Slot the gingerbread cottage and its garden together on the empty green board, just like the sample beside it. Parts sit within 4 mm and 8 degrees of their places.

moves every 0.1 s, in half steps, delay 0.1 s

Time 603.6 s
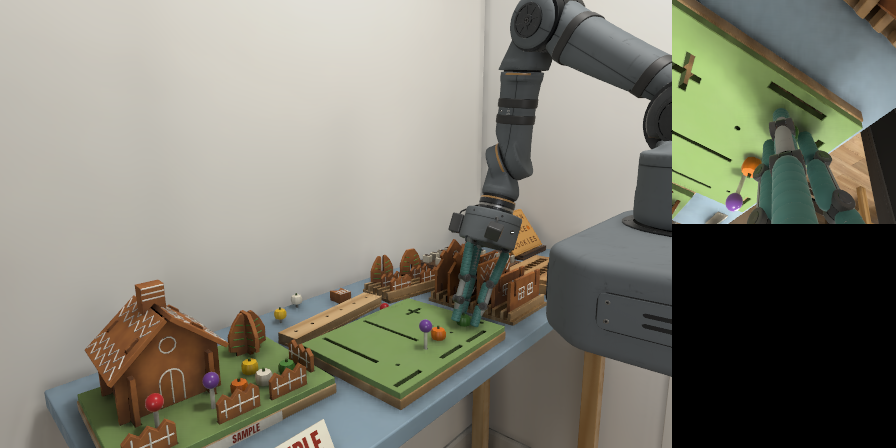C511 R559586445469593482583536543025e590460444

hold
R500504500
hold
hold
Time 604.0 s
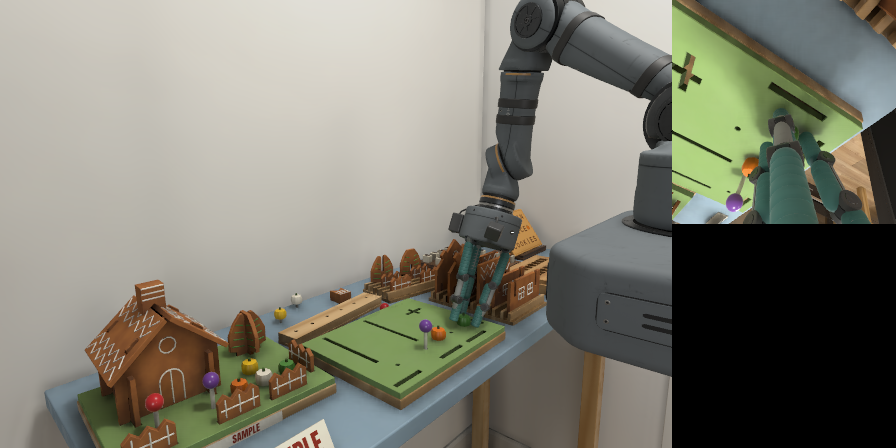C511 R559586446469593482583536543034e590460444

R507480504
R507458510501498499504
R481452524506492497500
R446458536509484497500
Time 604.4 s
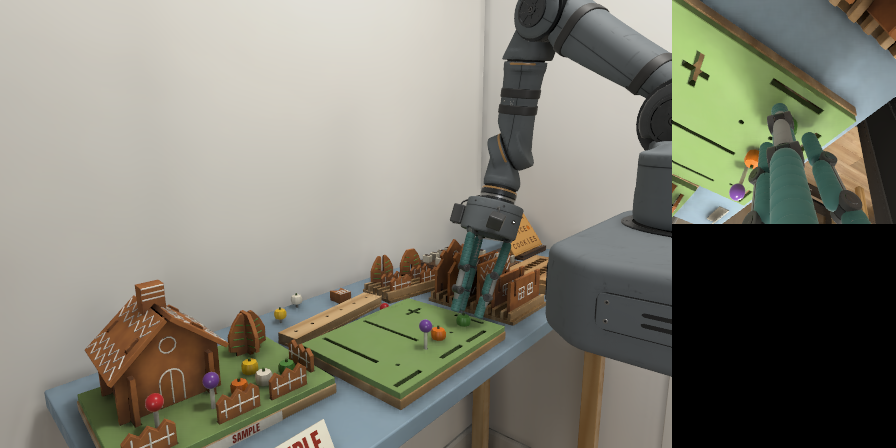C511 R560582447469594483583535544035e591456443

R419468545511478495500
R409476549514476495500
R404480548516476493500
R404480548517476495500
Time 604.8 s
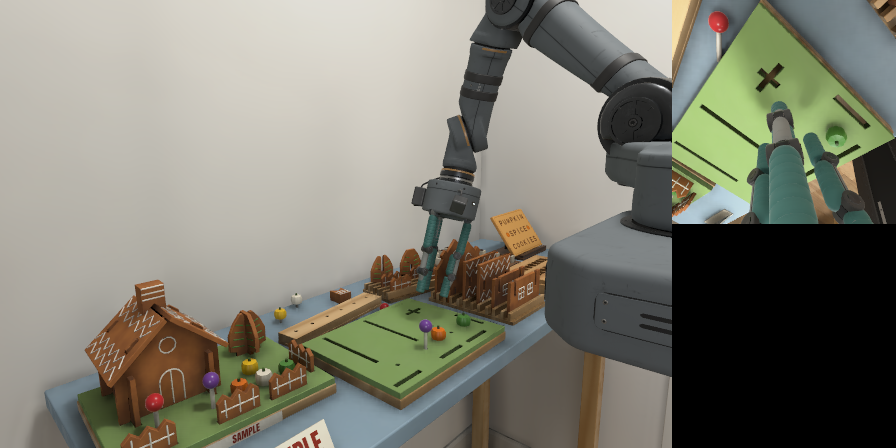C511 R543574457475596487575528560039e579452441

R403486549517476495500
R404494551516476496500
R403500549516476496500
R403504549517474495500
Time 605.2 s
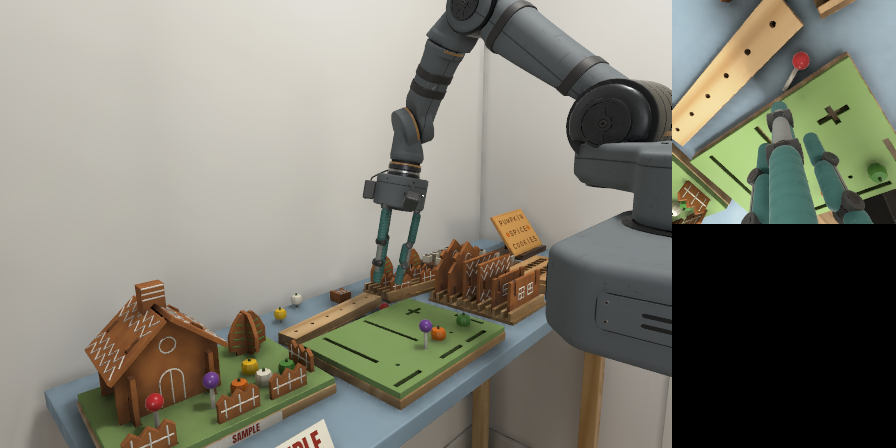C511 R523572467481598493564517575039e562454441

R403508549518474496500
R403514549518476496500
R404520548516476496500
R404524548516476496500
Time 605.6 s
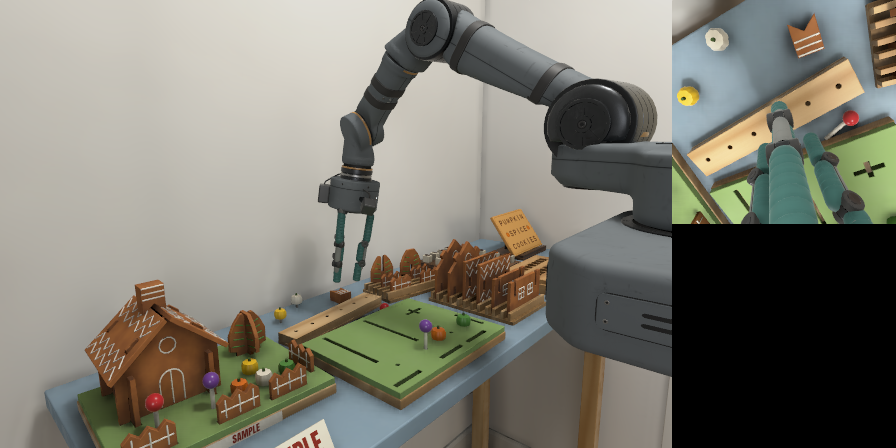C511 R502574478485599502549506587039e546463442

R407526548517476497500
R413526545517478497500
R432524536514482497500
R450522526510488499500
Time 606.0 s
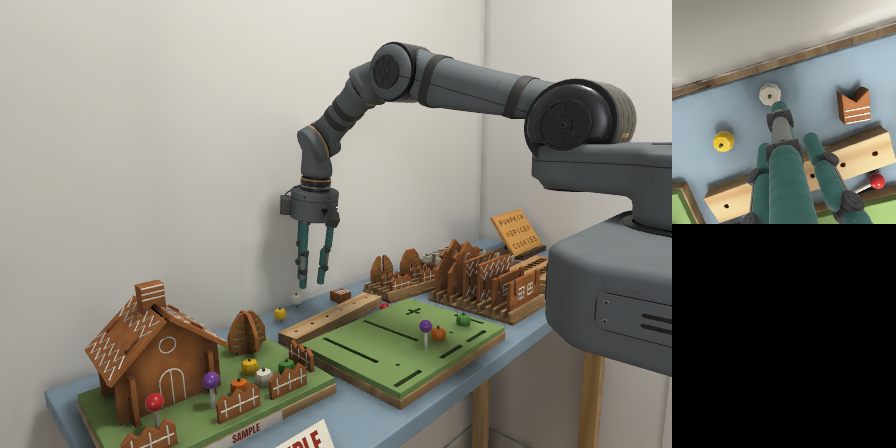C511 R485578487488599509535496593039e531478443

R474514517506494500500
hold
hold
hold
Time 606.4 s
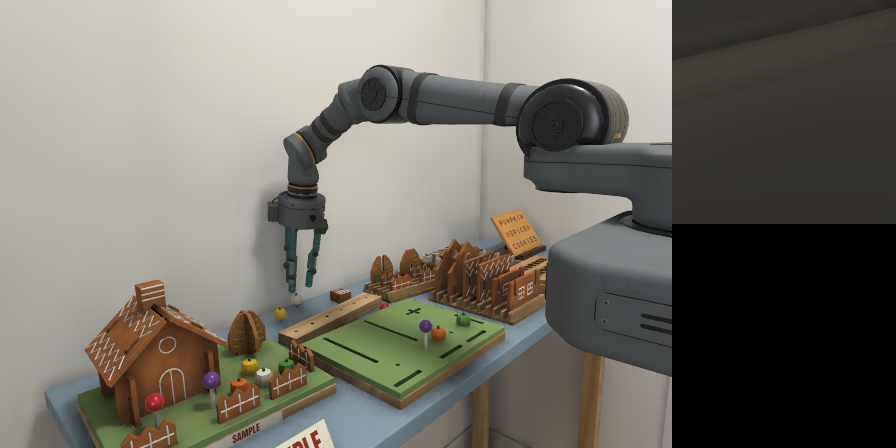C511 R478581490488599512530492595039e526486442

R500508500
R499518501
R499528504
R496534504
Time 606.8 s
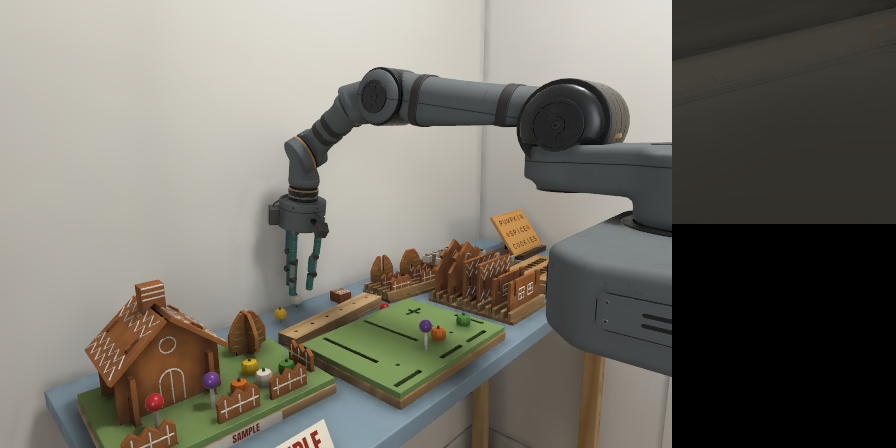C511 R478583490488599512530492595039e526487443

R496536504
R496532504
R499518504
hold
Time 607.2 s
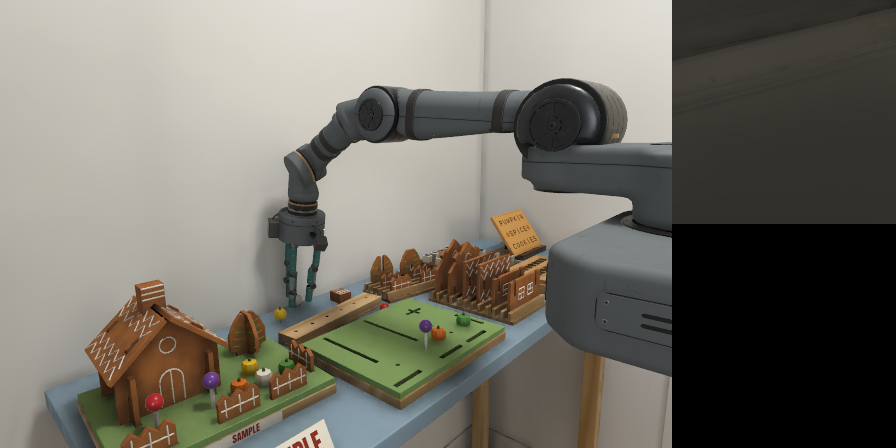C511 R478590491488599512530492595039e524494443

hold
R499500499500500500478
hold
hold
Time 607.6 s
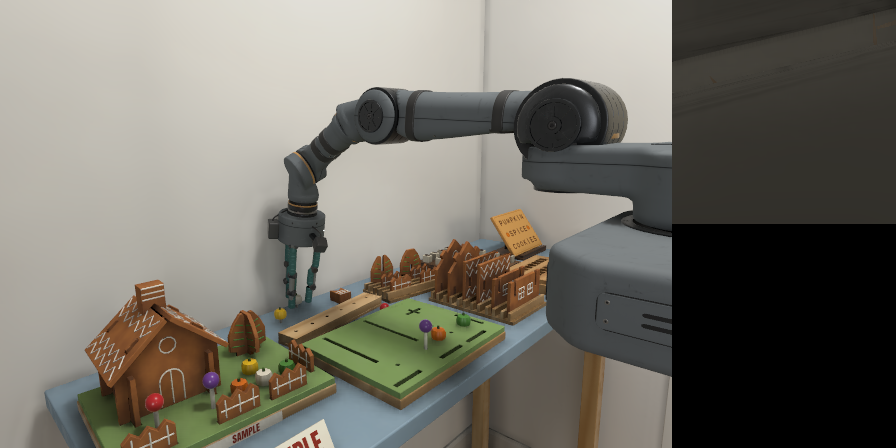C511 R477591491488598512530492595039e524495443

hold
hold
hold
hold
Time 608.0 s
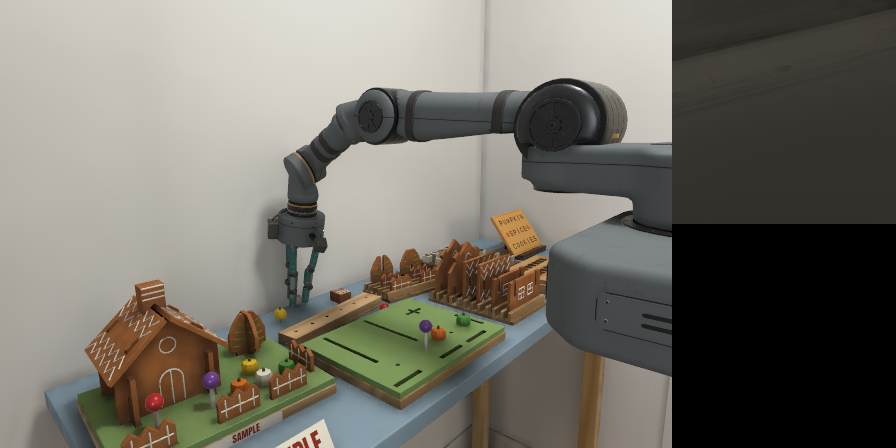C511 R477591491488599512530492595025e524495443

hold
R517484489500506500500
R536468477500514500504
R559458460500522500500
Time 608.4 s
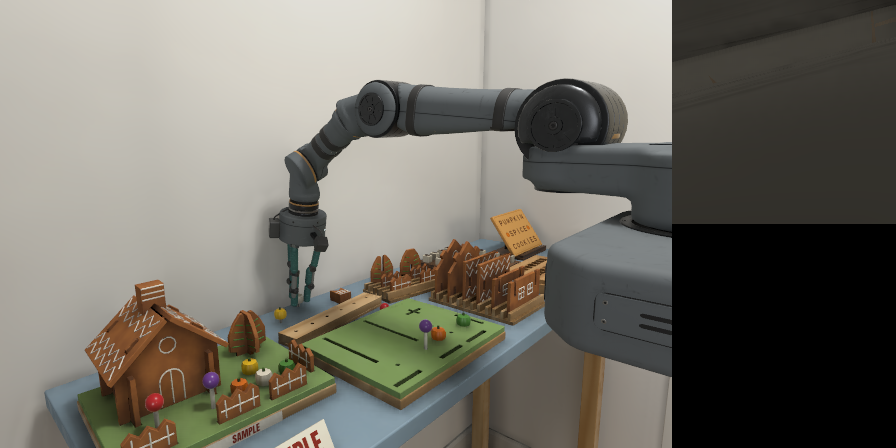C511 R479589490488598513533491594025e525492443

R577462445499530499500
R586466436499534499500e549408472
R590470435497536500500
R593474435496536499500
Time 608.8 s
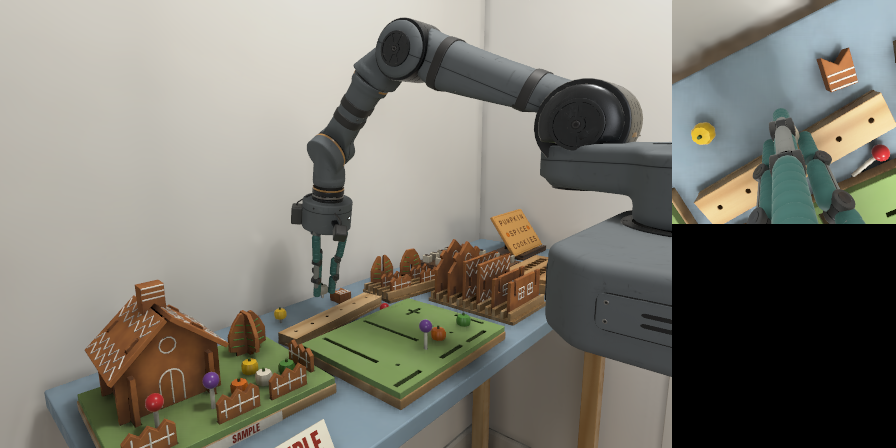C511 R493582480490598516550491586025e534470439

R593478435497536497500
R592484434497538497500
R593492432497538497500
R596498432497538497500
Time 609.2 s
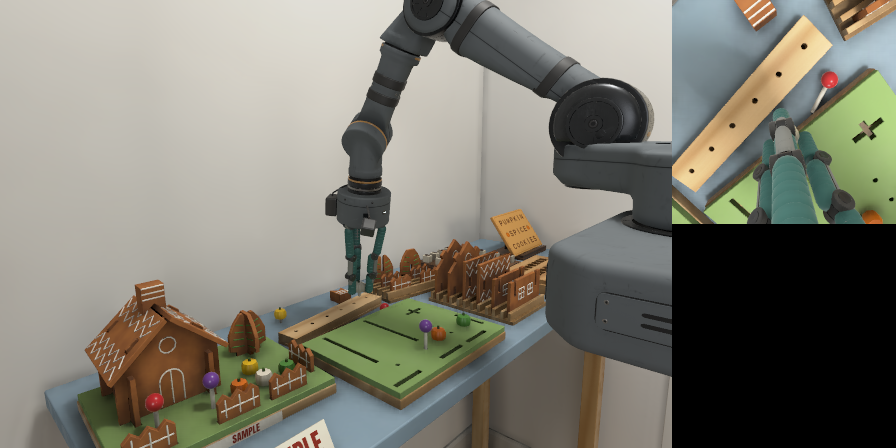C511 R512576467494598518571492570025e544456432

R594504434497538497500
R594510434497538497500
R593516432499538499500
R590520435499538499500
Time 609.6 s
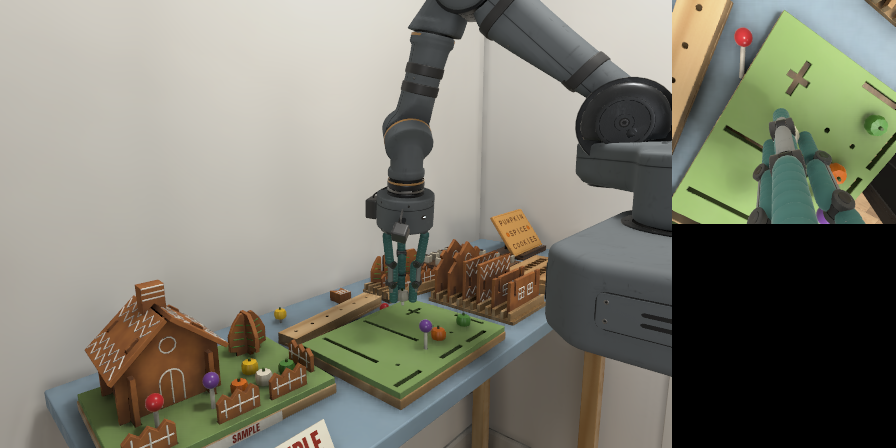C511 R531576452499598518587492548025e553450425

R586522439497536500500
R566526453497528500500
R542528468497518500500
R519518485
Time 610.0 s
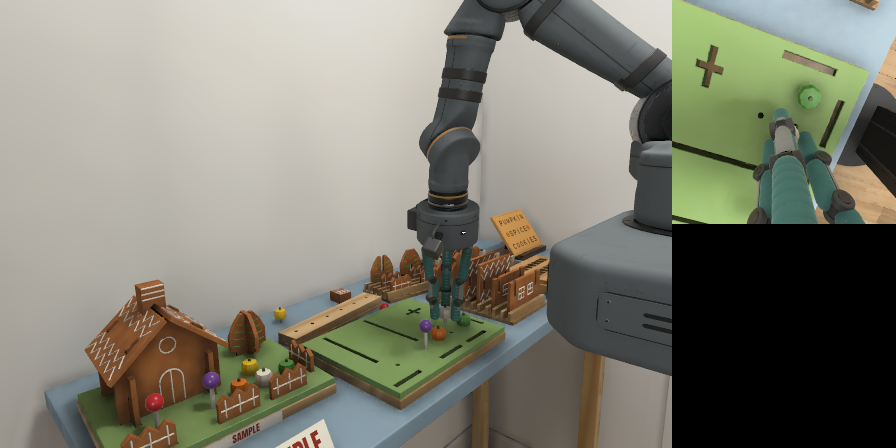C511 R549581440503598518596492525025e564452418

R504508496
hold
hold
R500500500501500501500
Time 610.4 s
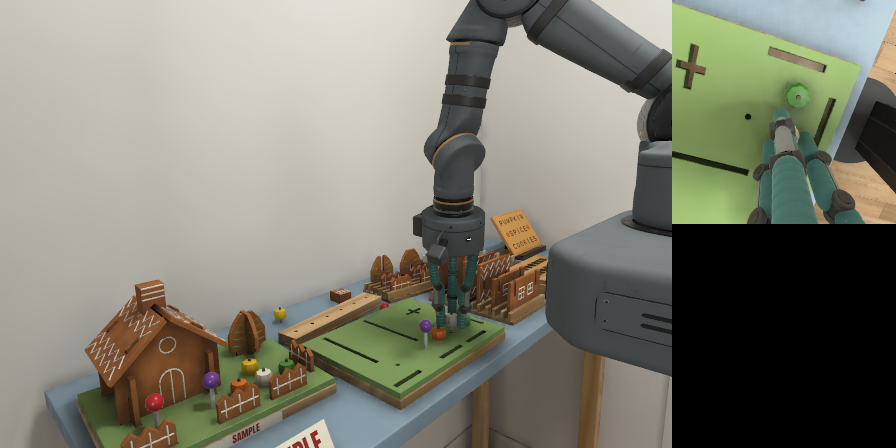C511 R551583438504599516597492522025e565454417

R500502500501500504500
R500506500501500504500
R501506501501500504500
R499508501
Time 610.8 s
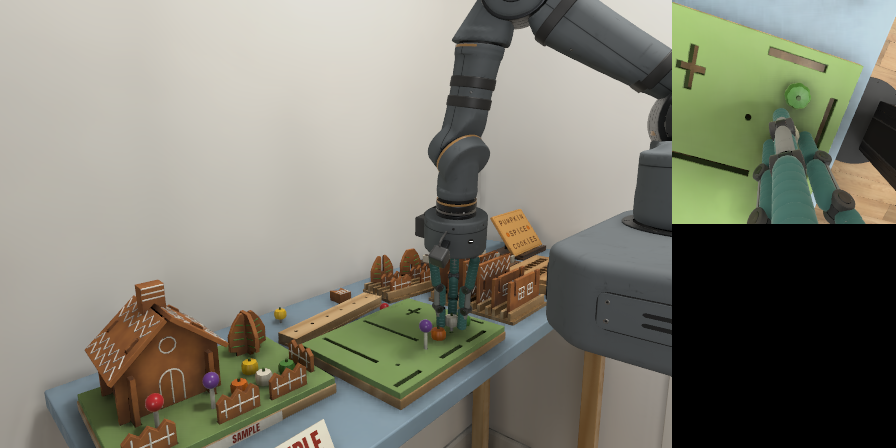C511 R551584438502598517597494522025e567455416

R499512501
R500514500
R500516500
R500510500
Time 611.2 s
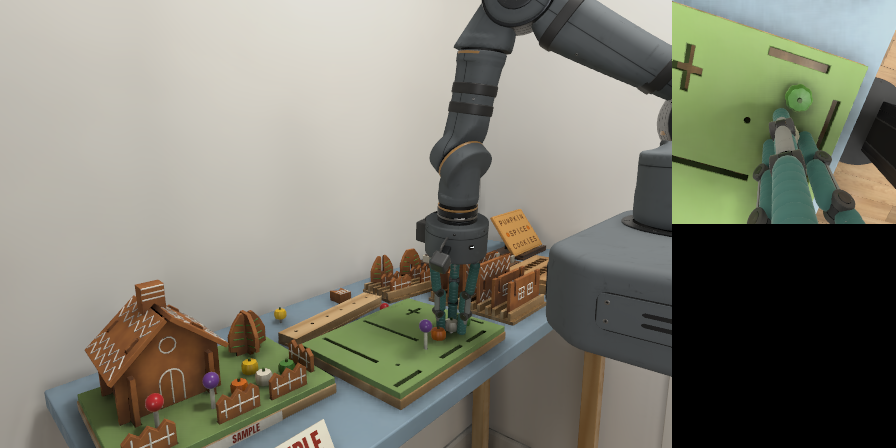C511 R551586438501598518597495522025e567457416

hold
hold
R500502500
R500500500500500500510
R500500500500500500505
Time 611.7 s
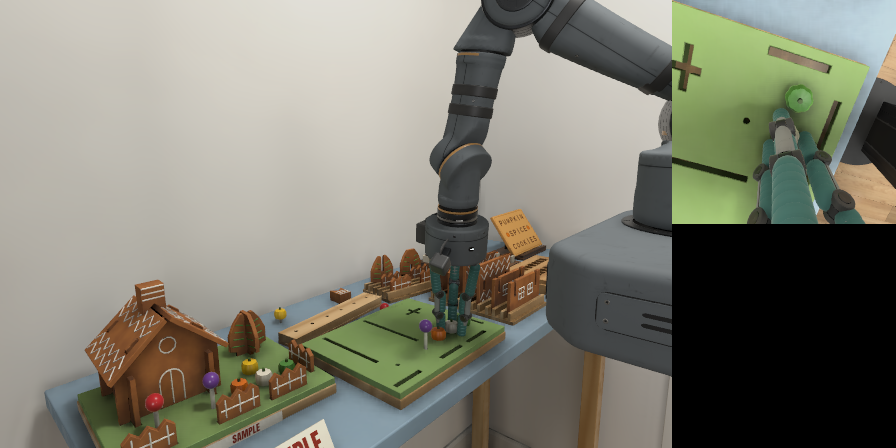C511 R551587438501598518597495522025e567458416

hold
hold
hold
hold
R497476497
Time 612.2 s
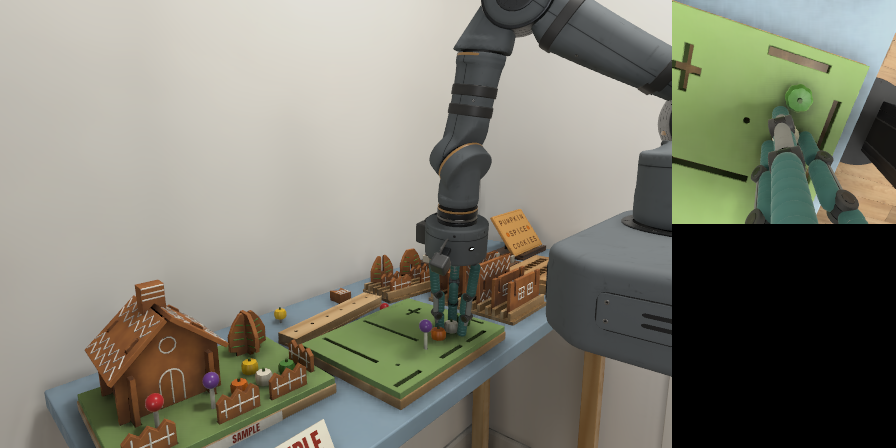C511 R551587438501598518597495522029e567458416

R493454496500502500510
R465454507499504501500
R433468523497508503500
R409486535494510503500
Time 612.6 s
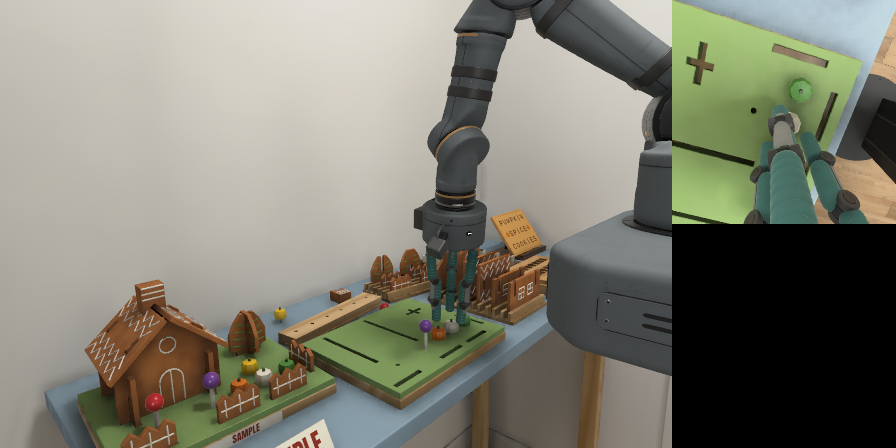C511 R548579438501599517598496521035e566451416

R400498541493512504500
R397502544494512506500
R396502545494512506500
R397502546494512506500
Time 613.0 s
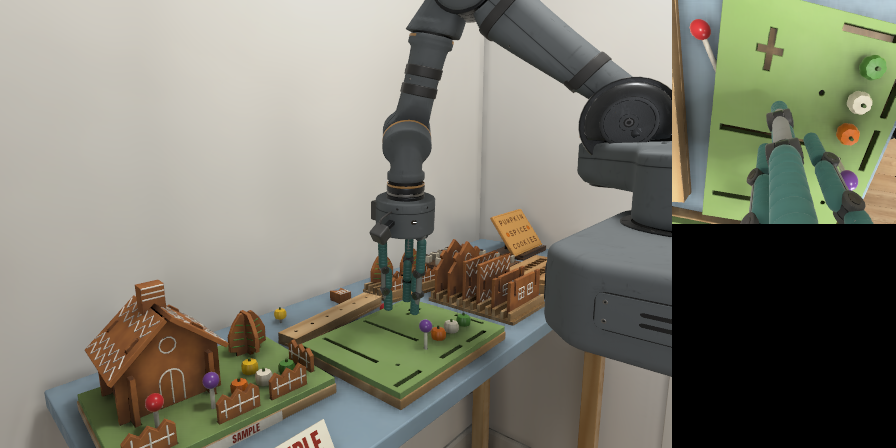C511 R531578445499599512599499513040e550451424

R397502546494512506500
R397504546497512506500
R396504545496514507500
R396504545496512507500
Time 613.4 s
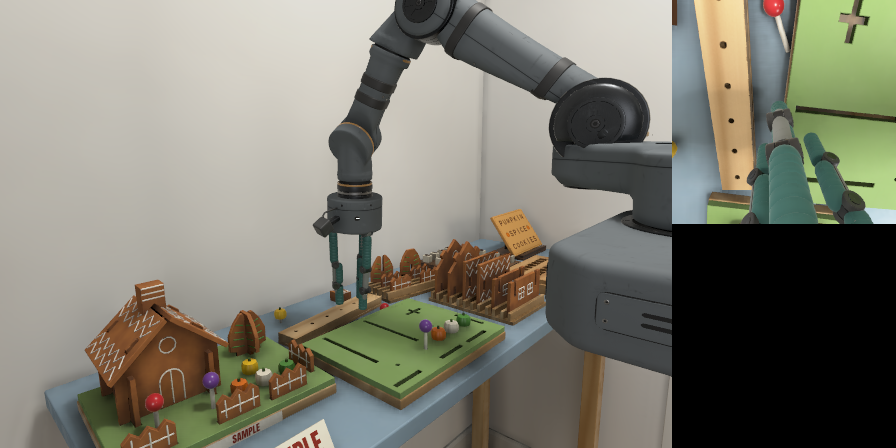C511 R506579456497600507600503503040e538459430

R397502546496512507500
R399504545496512507500
R403504544496512507500
R420508536497508506500
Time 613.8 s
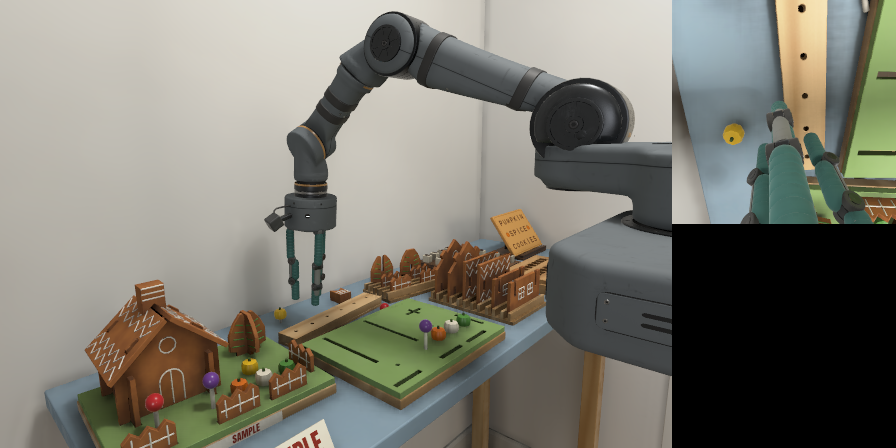C511 R484580465494600502600507493040e527471434

R443510527500506506500
R470506515
hold
R500498503
